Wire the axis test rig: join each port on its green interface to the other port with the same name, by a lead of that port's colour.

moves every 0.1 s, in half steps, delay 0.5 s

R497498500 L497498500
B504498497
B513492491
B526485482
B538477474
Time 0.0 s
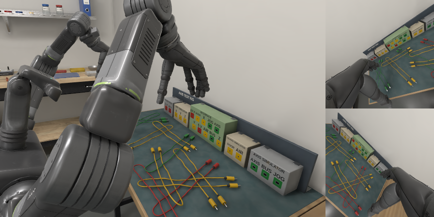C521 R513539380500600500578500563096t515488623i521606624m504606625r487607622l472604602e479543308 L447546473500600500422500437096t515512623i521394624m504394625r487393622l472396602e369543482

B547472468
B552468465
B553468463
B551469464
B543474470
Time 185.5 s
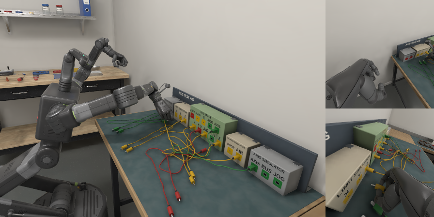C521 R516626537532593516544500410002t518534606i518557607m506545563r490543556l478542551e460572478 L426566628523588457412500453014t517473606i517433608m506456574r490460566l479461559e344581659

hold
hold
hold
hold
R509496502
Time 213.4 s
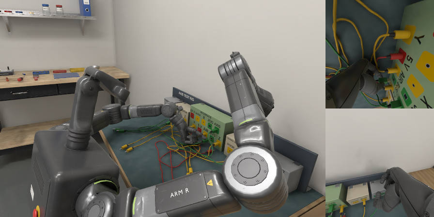C521 R581565420506585552599500490014t517526606i517567608m506544574r490541566l478539560e545561328 L553625476591515462515401498002t513465625i517441626m506455562r490457555l478458551e437604504

L515494507
L511496506
L506496505t503485495i502516494
L508496506t503486496i502514495
Lt503485495i502515494
Lt503482494i502518493
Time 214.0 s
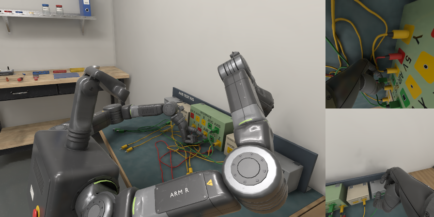C521 R581565420506585552599500490014t517526606i517567608m506544574r490541566l478539560e545561328 L554624477590517460519402500002t513465625i516441626m506455562r490457555l478458551e439604503

Lt504480493i503520492
Lt504477492i504522491
Lt505475491i505524490
Lt505473489i504527488
hold
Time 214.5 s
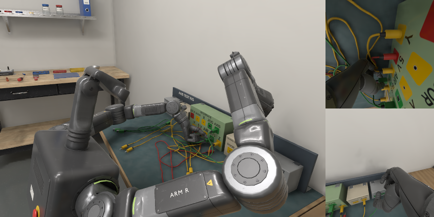C521 R581565420506585552599500490014t517526606i517567608m506544574r490541566l478539560e545561328 L556624478590518459520402501002t513465625i516441626m506455562r490457555l478458551e442603501

hold
L502496501
L506492502
L508492503
L509492505
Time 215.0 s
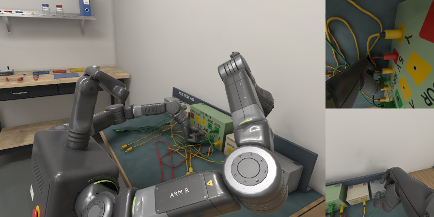C521 R581565420506585552599500490014t517526606i517567608m506544574r490541566l478539560e545561328 L557624478590518460520402501002t512465625i516441626m506455562r490457555l478458551e442603501

hold
hold
hold
L508494503
hold
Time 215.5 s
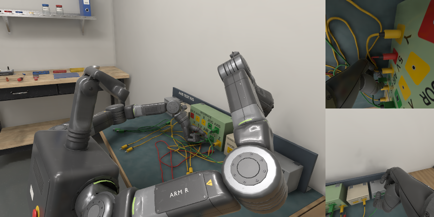C521 R581565420506585552599500490014t517526606i517567608m506544574r490541566l478539560e545561328 L557624478590518459521402501001t512464624i517441626m506455562r490457555l478458551e443603501

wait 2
L506494502
hold
L508492503
L509492505
hold
L509492505
hold
L510492503
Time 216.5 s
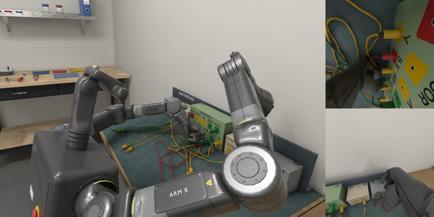C521 R581565420506585552599500490014t517526606i517567608m506544574r490541566l478539560e545561328 L557624478589518459521402501001t511463624i516440626m506455562r490457555l478458551e443603501

L510494500
hold
L509496502
L508496503
L508494503
hold
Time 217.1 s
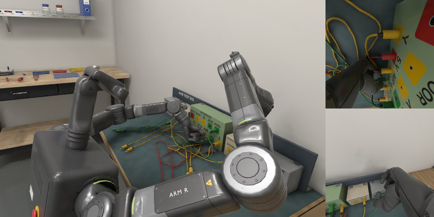C521 R581565420506585552599500490014t517526606i517567608m506544574r490541566l478539560e545561328 L557624478589518459521402502000t510463624i516440626m506455562r490457555l478458551e443603501

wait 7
L507492500
hold
L509492502
L510492503
L511490506
hold
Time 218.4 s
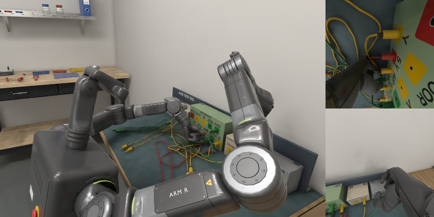C521 R581565420506585552599500490014t517526606i517567608m506544574r490541566l478539560e545561328 L557624479589518459521402502000t510463624i516440626m506455562r490457555l478458551e443603501

L510490503
hold
L510492500
L510494500
hold
L509494505
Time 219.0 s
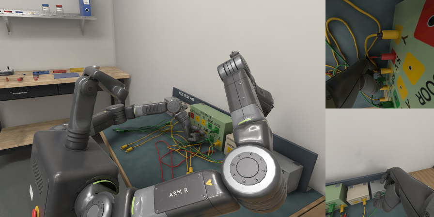C521 R581565420506585552599500490014t517526606i517567608m506544574r490541566l478539560e545561328 L557624479589519459521402502000t510462623i516439627m506455562r490457555l478458551e444603501

hold
L510492503
hold
hold
hold
hold
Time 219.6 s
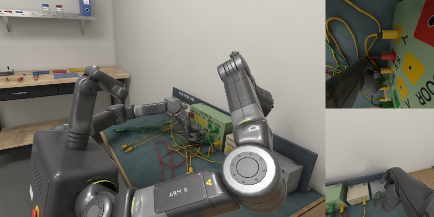C521 R581565420506585552599500490014t517526606i517567608m506544574r490541566l478539560e545561328 L557624479589518459521402502000t510462623i516439627m506455562r490457555l478458551e444603500

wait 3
L500492497e496490502
L489492491
L483492487
L477494484
L479496489t506479492i503525489
Lt505486496i501518494
Lt505489497i501516495
hold
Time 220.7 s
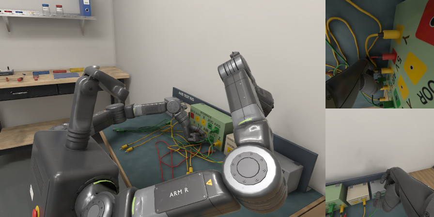C521 R581565420506585552599500490014t517526606i517567608m506544574r490541566l478539560e545561328 L557623478590518460520402502000t512462624i517439627m506455562r490457555l478458551e442602501

hold
L498496499
hold
hold
L502502504505498491500
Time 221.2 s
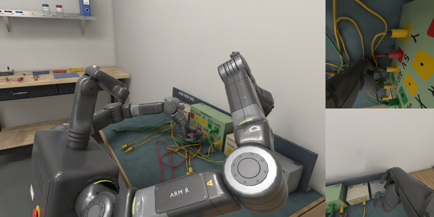C521 R581565420506585552599500490014t517526606i517567608m506544574r490541566l478539560e545561328 L554623476590518460520402501001t511464624i516440626m506455562r490457555l478458551e439602503

L508504509509498485500
L510506510508498486500
L510500507
L508498506
L506496505
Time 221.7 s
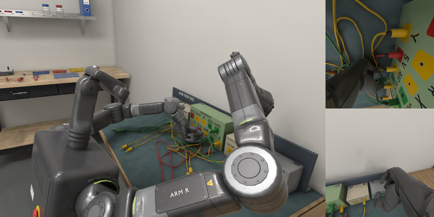C521 R581565420506585552599500490014t517526606i517567608m506544574r490541566l478539560e545561328 L554623476590517460520402501002t512465625i516440627m506455562r490457555l478458551e439602502

L505498504
Lt504484495i503518494
Lt504481494i503520493
L502496501t505479492i504523491
Lt505477491i505525489
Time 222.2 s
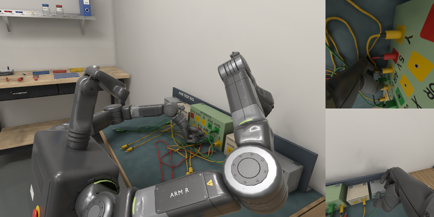C521 R581565420506585552599500490014t517526606i517567608m506544574r490541566l478539560e545561328 L557624478591513461512401497002t513465625i516440627m506455562r490457555l478458551e439604503

Lt506475490i505527488
Lt506474489i506528487
Li505528488
hold
hold
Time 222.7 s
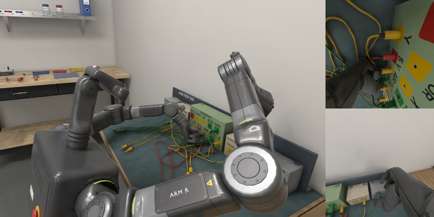C521 R581565420506585552599500490014t517526606i517567608m506544574r490541566l478539560e545561328 L557624479591513461513401497001t512464624i516440627m506455562r490457555l478458551e440604502

L503494502
L508492503
L509490505
L511490506
hold
hold
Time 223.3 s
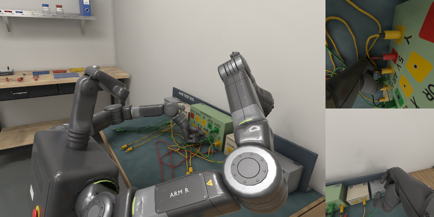C521 R581565420506585552599500490014t517526606i517567608m506544574r490541566l478539560e545561328 L557624479591513461513401497001t512463624i516440627m506455562r490457555l478458551e440604502

hold
hold
hold
hold
hold
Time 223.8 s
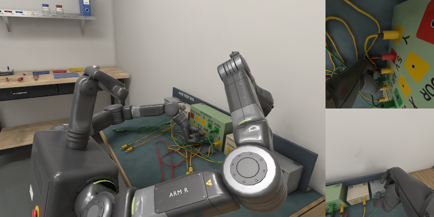C521 R581565420506585552599500490014t517526606i517567608m506544574r490541566l478539560e545561328 L557624479591513461513401497000t511462624i516439627m506455562r490457555l478458551e441604502

L508490503
L506488502
L509488505
L512488504
hold
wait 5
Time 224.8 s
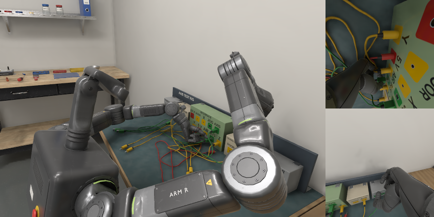C521 R581565420506585552599500490014t517526606i517567608m506544574r490541566l478539560e545561328 L557624479591514461514401497000t510461623i516439627m506455562r490457555l478458551e441604502

hold
L509488505
L508486503
L510486503
L514486505
L512486507
hold
L512486504
hold
L513488503
hold
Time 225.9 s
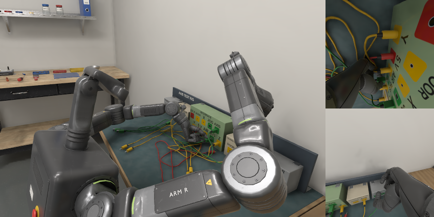C521 R581565420506585552599500490014t517526606i517567608m506544574r490541566l478539560e545561328 L558624479591514461514401497000t510461623i516438627m506455562r490457555l478458551e441604502

L512490504
L511490506
hold
L510488503
hold
hold
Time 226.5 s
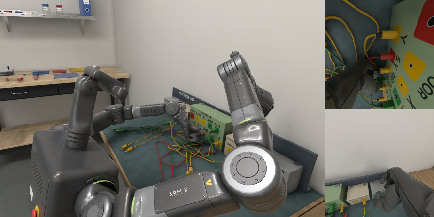C521 R581565420506585552599500490014t517526606i517567608m506544574r490541566l478539560e545561328 L558623479591514461514401497000t509460623i516438627m506455562r490457555l478458551e441604502

hold
hold
hold
hold
hold
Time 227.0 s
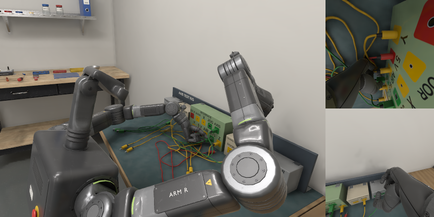C521 R581565420506585552599500490014t517526606i517567608m506544574r490541566l478539560e545561328 L558624479591514461514401497000t509460623i516438627m506455562r490457555l478458551e441604502

L501488498
L490488493
L481488488
L475490486
L479492489
Lt505483495i503524491
Lt505490497i502518494
Lt505489497i500517494
hold
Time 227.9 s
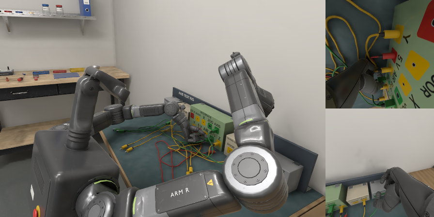C521 R582565420506585552599500489014t517526606i517567608m506544574r490541566l478539560e545561328 L557623478591513461513401497000t512461623i516438627m506455562r490457555l478458551e439604503

hold
hold
hold
L504504501494502511500
L512510501490502520500
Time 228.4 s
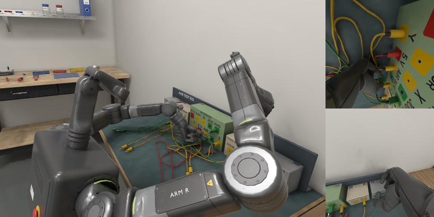C521 R581565420506585552599500490014t517526606i517567608m506544574r490541566l478539560e545561328 L554622477591512461512401497001t511464624i518440627m506455562r490457555l478458551e437604503

L513506503492502517500
L510500503
L509496505e512492494
L506498505500500500500
L505498504
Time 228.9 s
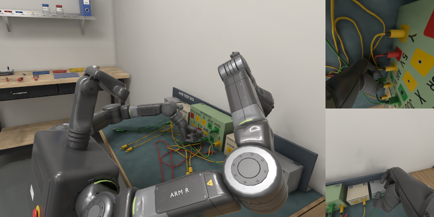C521 R581565420506585552599500490014t517526606i517567608m506544574r490541566l478539560e545561328 L554623477591514461514401498002t511465625i516441627m506455562r490457555l478458551e438604503

Lt505485495i502517494
Lt506482494i503519493
Lt506480493i503522491
Lt507478492i504524490
Lt507476491i505526489
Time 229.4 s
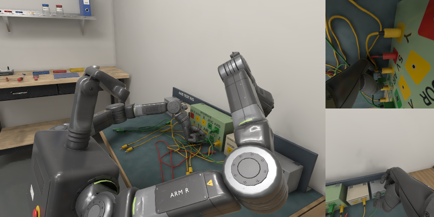C521 R581565420506585552599500490014t517526606i517567608m506544574r490541566l478539560e545561328 L557624478589519459522402501002t511464625i516441627m506455562r490457555l478458551e443602501

Lt508473490i505528488
hold
hold
Li504529487
hold
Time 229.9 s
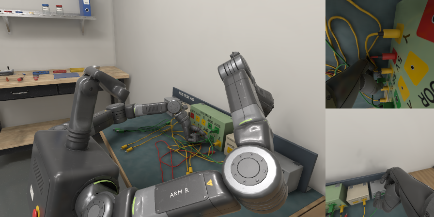C521 R581565420506585552599500490014t517526606i517567608m506544574r490541566l478539560e545561328 L557624478589520459522402501001t509464624i515441626m506455562r490457555l478458551e443602501

hold
L495496496
L488496493
L480496490t509477491i504526489
L480498490t508484495i502519493
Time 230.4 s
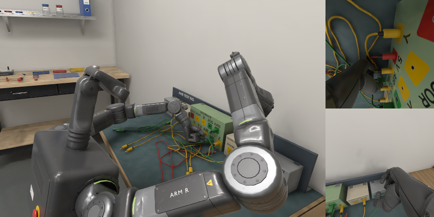C521 R581565420506585552599500490014t517526606i517567608m506544574r490541566l478539560e545561328 L557624478589520459522403501000t508462624i517441627m506455562r490457555l478458551e443602501

L486498492t508487496i502516494
Li503516495
hold
hold
hold
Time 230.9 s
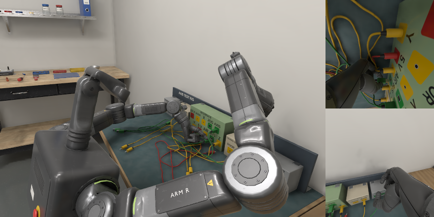C521 R581565420506585552599500490014t517526606i517567608m506544574r490541566l478539560e545561328 L556624477589519459522402501000t508463624i516441627m506455562r490457555l478458551e442602501

hold
hold
hold
L501500506503496492500
L504502511506494489500
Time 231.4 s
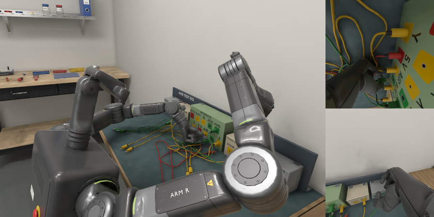C521 R581565420506585552599500490014t517526606i517567608m506544574r490541566l478539560e545561328 L554624476589519459522402501002t511465625i517441627m506455562r490457555l478458551e440602502

L506502512505496491500
L507498508504498495500
L509496505
L509498505
hold
Lt506484495i502517494
L502498501t506482494i502520492
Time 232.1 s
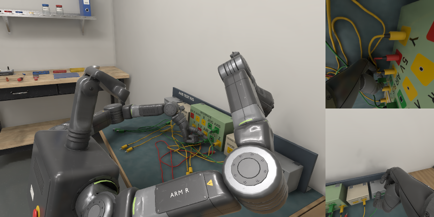C521 R581565420506585552599500490014t517526606i517567608m506544574r490541566l478539560e545561328 L555625478591516462517401499002t511465625i517441627m506455562r490457555l478458551e439603503

Lt506479493i502522491
Lt507477492i504524490
Lt508474491i505526489
Lt508472489i505528487
hold
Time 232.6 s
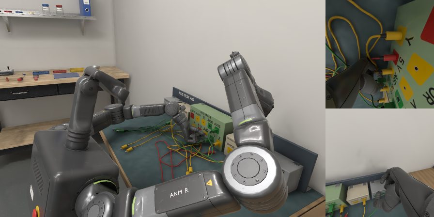C521 R581565420506585552599500490014t517526606i517567608m506544574r490541566l478539560e545561328 L557625479591516462516401499002t510464625i517441627m506455562r490457555l478458551e441603502

Li505528487
hold
hold
L494496495
L486496492
